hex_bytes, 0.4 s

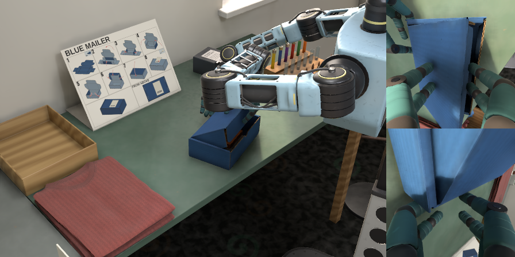R 59 953 1442, -36 71 -61, -35 -71 -62, 25, tips 19 -21 131, 19 20 131, -19 21 131, -19 -21 131. L 151 882 1336, -19 98 11, 84 22 -49, 51, tips 18 34 131, 19 -34 131, -19 -33 132, -19 34 131. Base. Camera 1807, 0 58 82, 100 0 0

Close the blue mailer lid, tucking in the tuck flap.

800800800800800800C758008008008008008008008008008008008008008ED8886BA80C7FAA7D8007EF7FF8008008008008057F1800800800800800800
